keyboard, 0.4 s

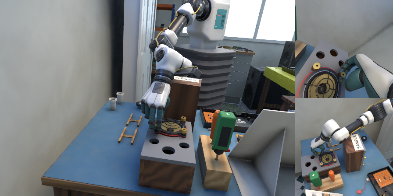R 56 318 578, 0 100 0, -37 0 -93, 9, tips 14 36 123, 24 59 125, 6 61 125, -9 40 62, -20 39 56. Base. Camera 456, 2 36 93, 100 -7 0

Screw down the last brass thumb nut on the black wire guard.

> d1 s1 e34 x9 thumb 1 3 -1 index -1 -2 0 middle 0 -2 0 ring 0 0 -3 little -1 0 -2
